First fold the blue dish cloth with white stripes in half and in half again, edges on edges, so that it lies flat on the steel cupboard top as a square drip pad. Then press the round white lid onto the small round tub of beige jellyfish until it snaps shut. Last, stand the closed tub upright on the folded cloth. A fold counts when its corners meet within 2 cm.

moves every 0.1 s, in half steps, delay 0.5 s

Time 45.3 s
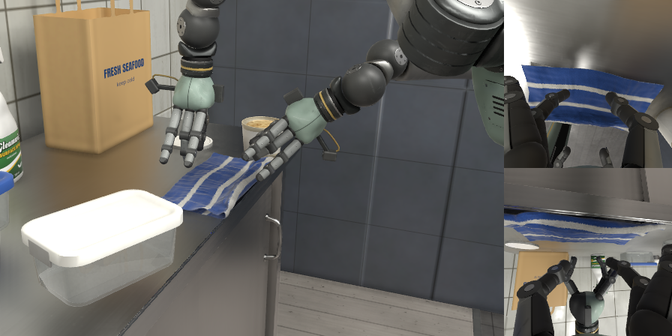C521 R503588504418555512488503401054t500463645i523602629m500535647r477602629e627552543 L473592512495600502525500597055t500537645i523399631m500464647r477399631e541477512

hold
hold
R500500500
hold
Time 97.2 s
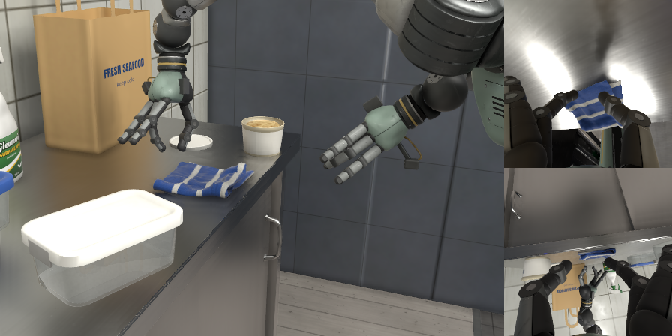C521 R542592504423562515475492403050t500466645i523603629m500533647r477603629e650568549 L464594527499597476575517564030t500525645i523400631m500477647r477399631e533484513

L560498484504500509500
L540500489502500507500
L519500496
hold
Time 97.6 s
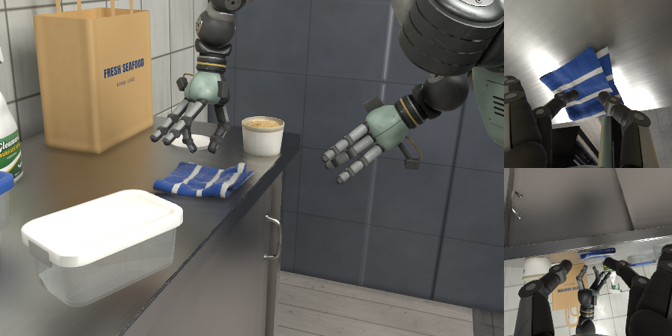C521 R542592504423562515475492403050t500466645i523603629m500533647r477603629e650568549 L483593521488597481574522564030t500525645i523400631m500477647r477399631e557477517

hold
L500502502
L501504502
L501514502
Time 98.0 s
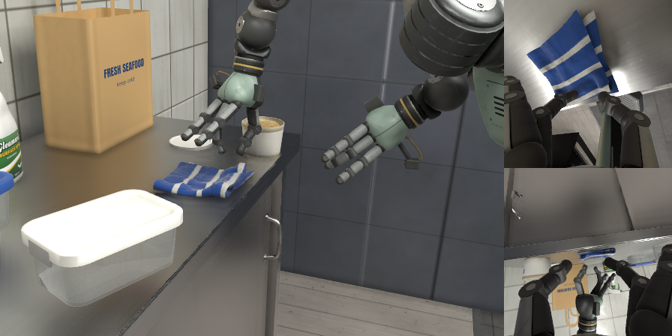C521 R542591504423562515475492403050t500466645i523603629m500533647r477603629e649568549 L494592517481597484573525564030t500525645i523400631m500477647r477399631e568475516

L500526502
L498534501
L498534501
L500530502
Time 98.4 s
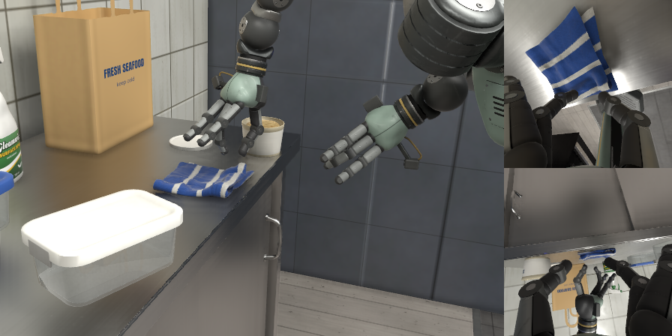C521 R542592504423562515475492403050t500466645i523603629m500533647r477603629e650568549 L494592517482597484573525564030t500525645i523400631m500477647r477399631e568475517

L500524502
L500516502
L501510502
L504506501
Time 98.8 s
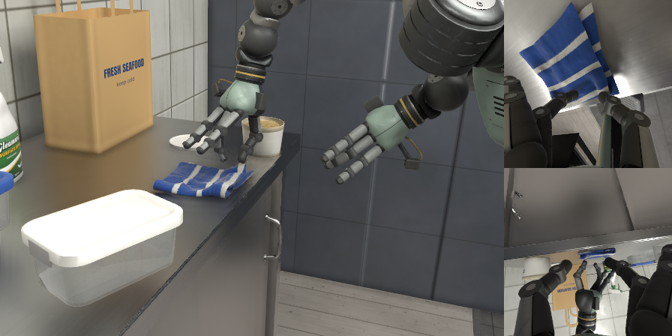C521 R542592504423562515475492403050t500466645i523603629m500533647r477603629e650568549 L493598517482597483573525564030t500525645i523400631m500477647r477399631e566479519

L506502501
L508500500
L510500500
L512502501e492496498
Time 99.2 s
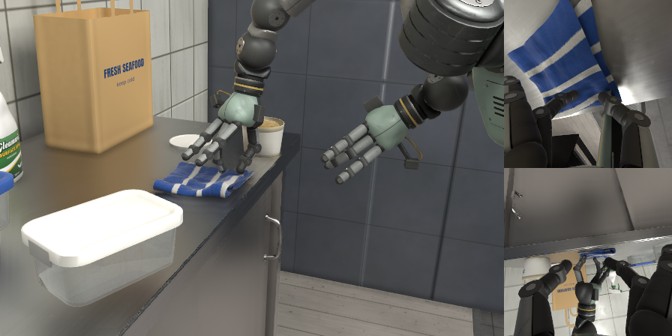C521 R542592504423562515475492403050t500466645i523603629m500533647r477603629e650568549 L493602517482597484573525564030t500525645i523400631m500477647r477399631e564481520

L513502499
L509500498
L506500501
hold
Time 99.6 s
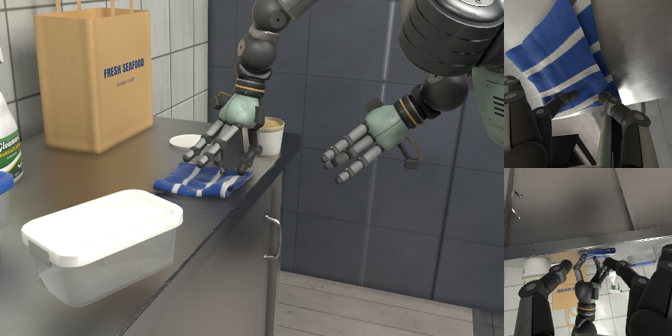C521 R542592504423562515475492403050t500466645i523603629m500533647r477603629e650568549 L494602516482597484573525564030t500525645i523400631m500477647r477399631e565481520

hold
L501498502
L501488502t500503500m500496500
L499474504t500507500m500493500
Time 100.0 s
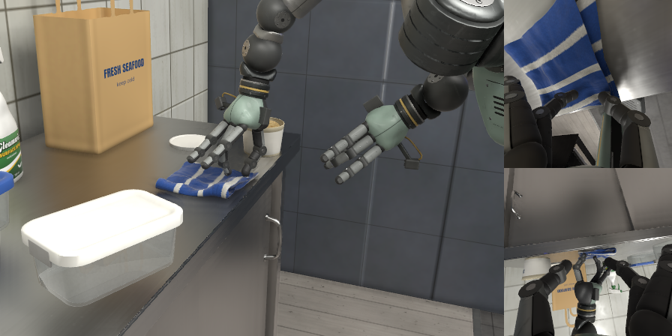C521 R542592504423562515475492403050t500466645i523603629m500533647r477603629e650568549 L496602516482597484573525564030t500525645i523400631m500477647r477399631e566480520

L496468507499510496500t500510500m500490500
L493468511498522491500t500511500m500489500
L490478514498530489500t500512500m500488500
L490490516498534489500t500512500m500488500
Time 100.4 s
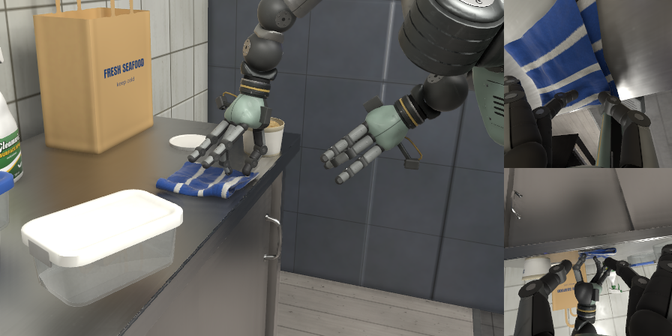C521 R542592504423562515475492403050t500466645i523603629m500533647r477603629e650568549 L496601516482597484573525564031t500525645i523400631m500477647r477399631e567480520

L492498515498536489500t500512500m500488500e469500499
L492498515498536489500t500513500m500489500e467500498
L492500517498536489500t500512500m500489500e467504500
L492502515500536490500
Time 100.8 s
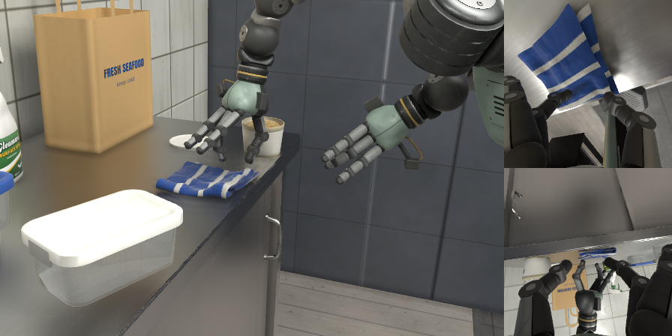C521 R542592504423562515475492403050t500466645i523603629m500533647r477603629e650568549 L495595517484598485582521553055t500537645i523400631m500464647r477399630e566477518

L492502515500536490500t500505499
L492502515500536490500
L492502515502536490500
L492504515502536490500
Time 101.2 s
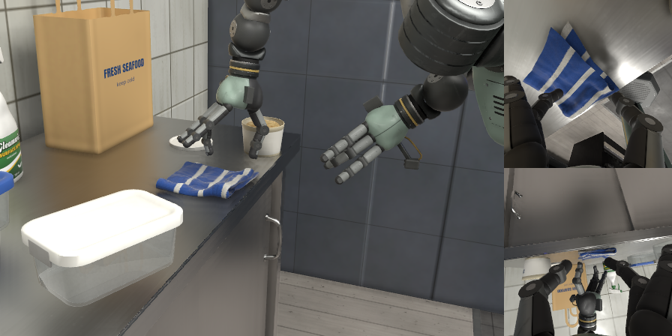C521 R542592504423562515475492403050t500466645i523603629m500533647r477603629e650567549 L493594520488599488595514528083t500551646i523400631m500450647r477399630e562477518

L490502514502536492500
L492502515502536492500e466506496
L492502517504536493500
L492502515504536493500
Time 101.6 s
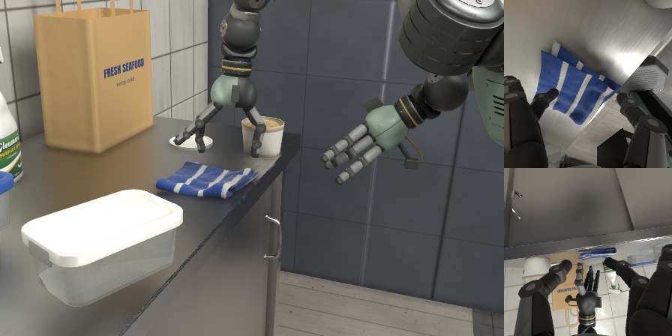C521 R542592504423562515475492403050t500466645i523603629m500533647r477603629e650567549 L491594523493599492600507500091t500555645i523400631m500446647r477399630e558478518

L492502515504536493500
L492504515504534493500
L493502513503528495500
L496502507503518497500
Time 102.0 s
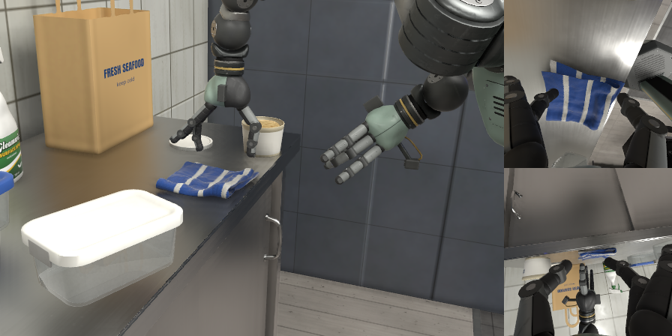C521 R542592504423562515475492403050t500466645i523603629m500533647r477603629e650568549 L489594526497600495596501473092t500555645i523400631m500446647r477399630e554480518

L501502506500508498500
hold
L501500502500500500500
hold
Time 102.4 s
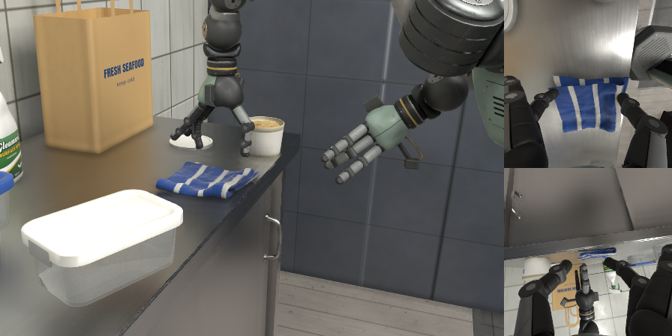C521 R542592504423562515475492403050t500466645i523603629m500533647r477603629e650568549 L487595528501600498586498450092t500555645i523400631m500446647r477399630e550482518

L501504502
L502514500
L502524500
L502532500500500498500
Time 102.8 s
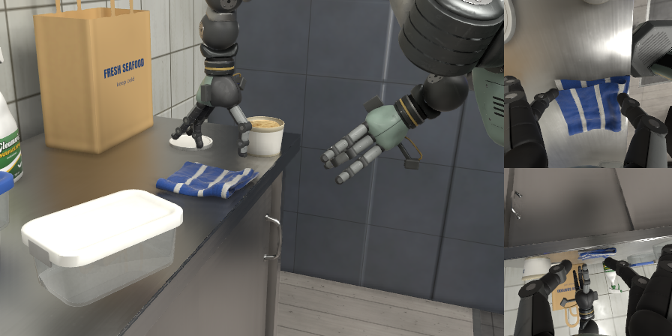C521 R542592504423562515475492403050t500466645i523603629m500533647r477603629e650568549 L486595529502600498584497446092t500555645i523400631m500446647r477399630e549482518

L502534500
L501532502
L501528502
L501518502
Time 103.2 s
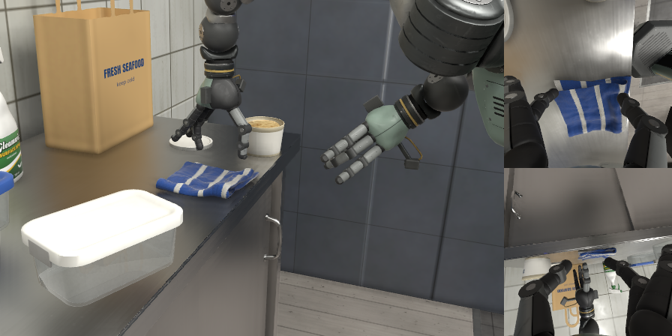C521 R542592504423562515475492403050t500466645i523603629m500533647r477603629e650568549 L486597528502600498584497446092t500555645i523400631m500446647r477399630e549484519

L501508502
hold
L500504502500500500500
L497504503
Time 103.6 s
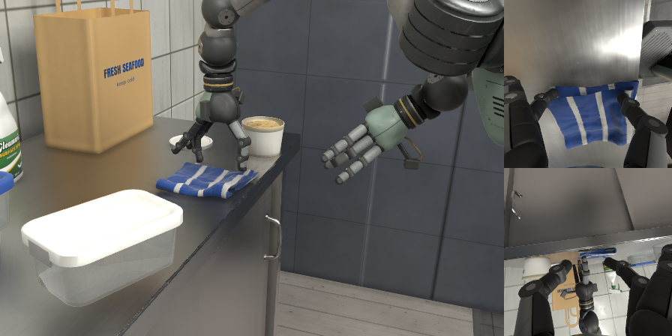C521 R542592504423562515475492403050t500466645i523603629m500533647r477603629e650568549 L487604528503600498584497446092t500555645i523400631m500446647r477399630e546488520

L495502503
L493502504
L488504507
L486504507
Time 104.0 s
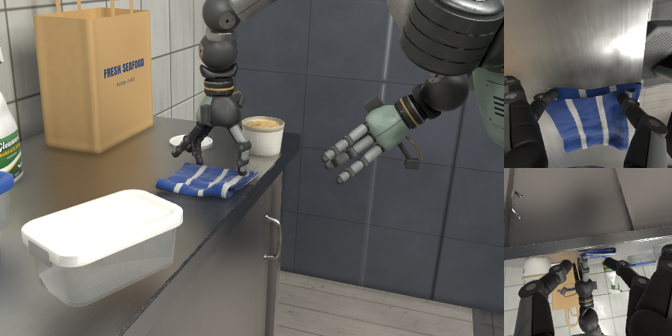C521 R542592504423562515475492403050t500466645i523603629m500533647r477603629e650568549 L486605528502600499584498446092t500556645i523400631m500446647r477399630e546489521

L486504507
L490504506
L493504504
hold
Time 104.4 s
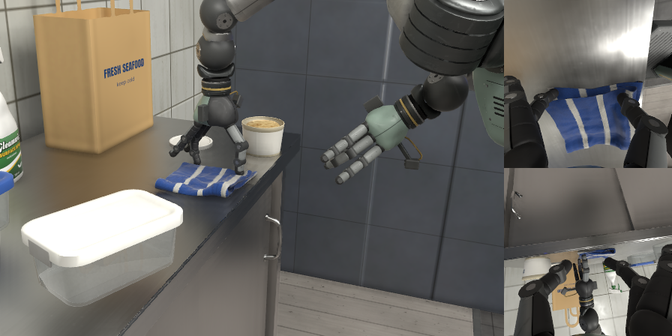C521 R542592504423562515475492403050t500466645i523603629m500533647r477603629e650568549 L484605529502600499584498446092t500556645i523400631m500446647r477399630e545489520

hold
hold
L501504502500500500500
L501504502501500502500m500499500
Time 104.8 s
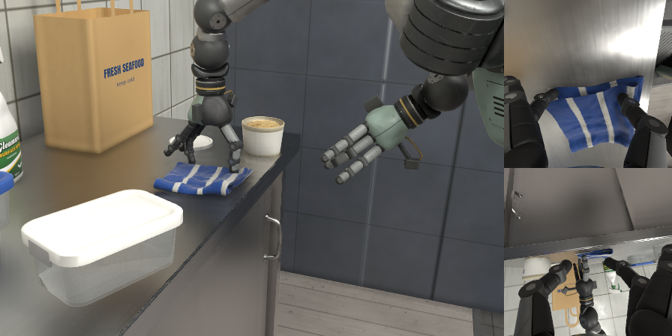C521 R542592504423562515475492403050t500466645i523603629m500533647r477603629e650568549 L482605530502600499584498446092t500556645i523400631m500446647r477399630e543490520

hold
L503502503
hold
hold
L501502502
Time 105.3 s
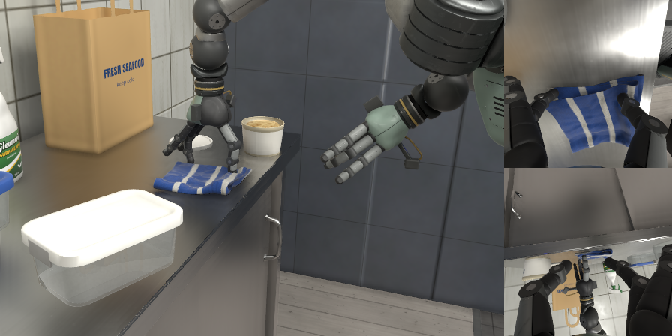C521 R542592504423562515475492403050t500466645i523603629m500533647r477603629e650568549 L481605530501600500584499446091t500555645i523400631m500446647r477399630e543490520

hold
L501504502
hold
L501504502
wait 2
L504504501t500504500m500497500
L508504500500498500500t500507500m500492500
L510504500500496500500t500507500m500492500
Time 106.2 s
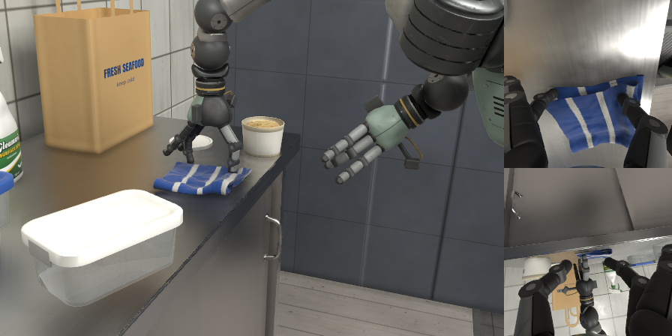C521 R542592504423562515475492403050t500466645i523603629m500533647r477603629e650568549 L482605530501600500584500446092t500555645i523400631m500446647r477399630e543490520

L510504500498494500500t500507500m500493500
hold
L503504503
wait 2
Lt500499500i500497498m500499500r500499499
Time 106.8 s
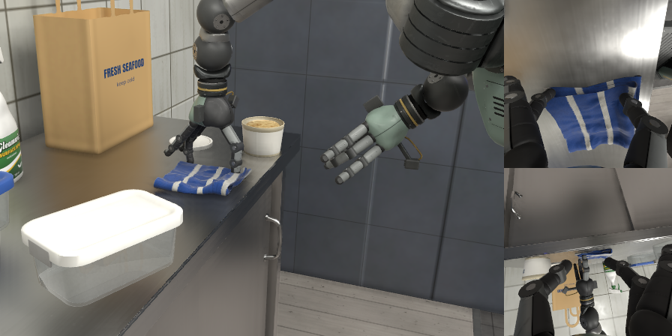C521 R542592504423562515475492403050t500466645i523603629m500533647r477603629e650568549 L483605529500600501586500448104t500561645i523400631m500439647r477399630e545490521

Lt500493501i500499499m500507501r500500499
Lt500489501i500502502m500515502r500503502
Lt500485502i500506505m500522502r500505504
Lt500488501i500506505m500518502r500505504
Li500506505m500512500r500504503
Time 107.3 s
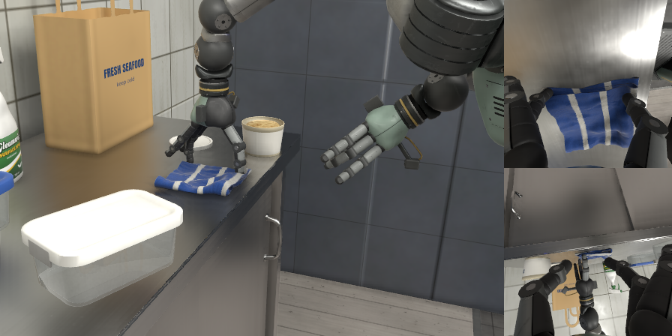C521 R542592504423562515475492403050t500466645i523603629m500533647r477603629e650568549 L483605529501600500586500449109t500564645i523400631m500437647r477399630e545489521

Lt500493499i500506505m500509499r500503502
Lt500494499i500506504m500506499r500502501
Lt500494499
Lt500495499r500498498
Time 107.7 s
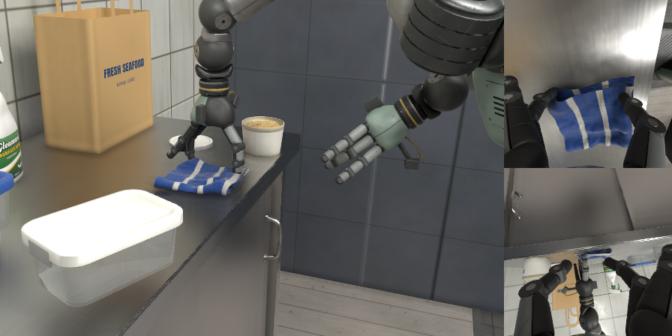C521 R542592504423562515475492403050t500466645i523603629m500533647r477603629e650568549 L483605529500600500586500449086t500553646i523402634m500450648r477406636e545489521

Lt500495499i500502501r500494496
Li500501500m500502500r500492494
Lt500497500i500499499r500491493
Lt500497500i500496497r500491494
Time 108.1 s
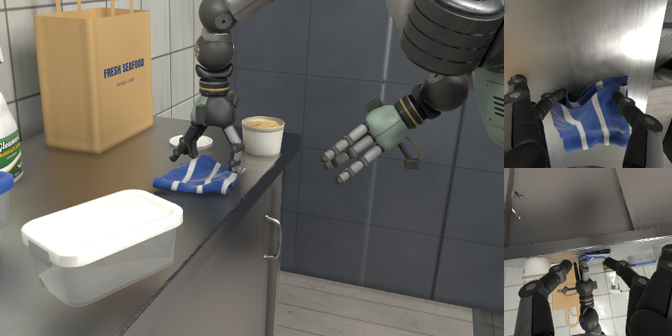C521 R542592504423562515475492403050t500466645i523603629m500533647r477603629e650568549 L483605529500600500586500449071t500547646i523410639m500458647r477413641e545489521

Li500494496r500491493
Li500494496r500492494
Li500495496m500502500r500493495
Li500496497
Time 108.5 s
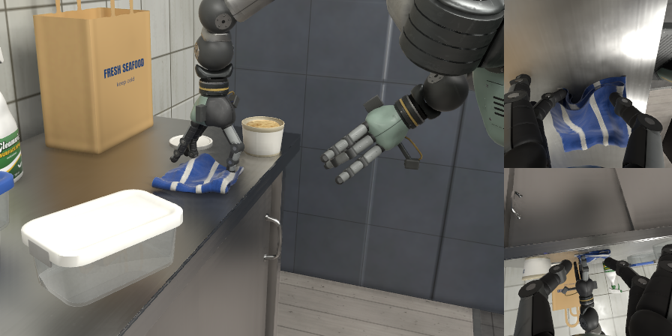C521 R542592504423562515475492403050t500466645i523603629m500533647r477603629e650568549 L483605529500600500586500449066t500542645i523412640m500459647r477412640e545489521

L501504502497500495500i500496497r500496497
L501500502494500490500t500499500
L499500504493500486500
L495500505491500486500i500499499r500498498
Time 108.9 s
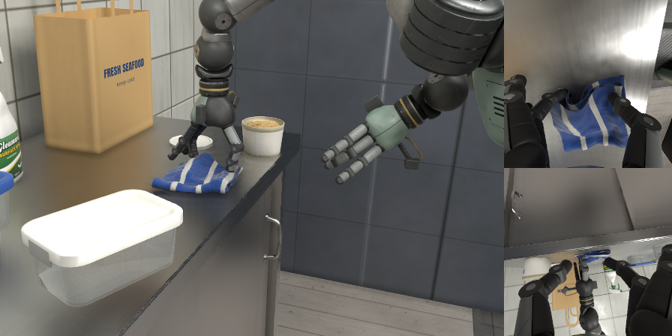C521 R542592504423562515475492403050t500466645i523603629m500533647r477603629e650568549 L483605529500600500586500449064t500540645i523406636m500459647r477405636e545489521

L491502504493500488500t500499500i500499499
L488504505496500493500t500503500i500496496m500498500r500497497
L486506505t500506500i500496497m500493501
L484504506t500509500m500486501
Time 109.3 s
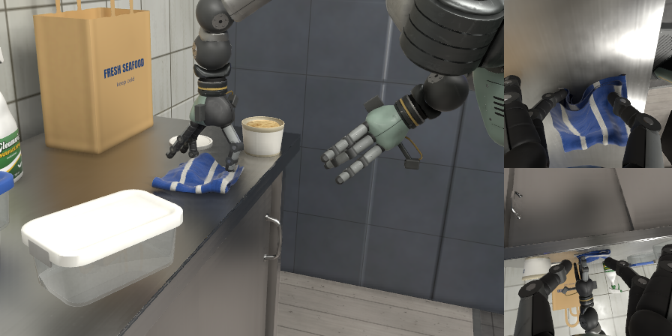C521 R542592504423562515475492403050t500466645i523603629m500533647r477603629e650568549 L483604529504600498586495449062t500540645i523402633m500460646r477401632e541490519

L484504506t500511500m500481501
L485506504t500512500m500477499
L489508503t500511500m500475498
L495508503t500509500m500475497
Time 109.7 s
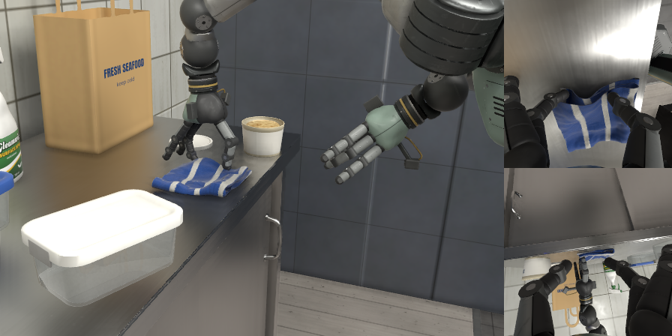C521 R542592504423562515475492403050t500466645i523603629m500533647r477603629e650568549 L481604530511599494585487449060t500540645i523400631m500463646r477399630e535491517

L500506502t500508500m500481497
L502506500497500497500t500506500m500490498
Lm500498500
Lm500504502
